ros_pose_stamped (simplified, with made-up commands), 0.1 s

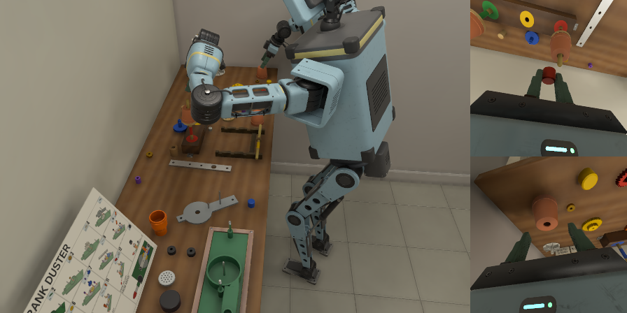R 532 -392 906, 43 20 -88, -41 91 0, 74. L 510 273 1107, 38 15 -91, -38 92 -1, 25. Base. Camera -331 1301 1877, 40 -64 -65, -86 -51 -2
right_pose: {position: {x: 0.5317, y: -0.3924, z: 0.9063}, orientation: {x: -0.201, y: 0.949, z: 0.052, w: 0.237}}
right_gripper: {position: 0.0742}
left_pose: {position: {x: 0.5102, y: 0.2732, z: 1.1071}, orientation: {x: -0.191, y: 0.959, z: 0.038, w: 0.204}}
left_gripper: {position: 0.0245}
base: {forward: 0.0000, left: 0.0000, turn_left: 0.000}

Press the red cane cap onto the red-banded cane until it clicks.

right_pose: {position: {x: 0.5314, y: -0.3925, z: 0.9059}, orientation: {x: -0.201, y: 0.949, z: 0.052, w: 0.237}}
left_pose: {position: {x: 0.5083, y: 0.2936, z: 1.1058}, orientation: {x: -0.199, y: 0.957, z: 0.043, w: 0.204}}
left_gripper: {position: 0.0004}
base: {forward: 0.0001, left: 0.0002, turn_left: 0.000}
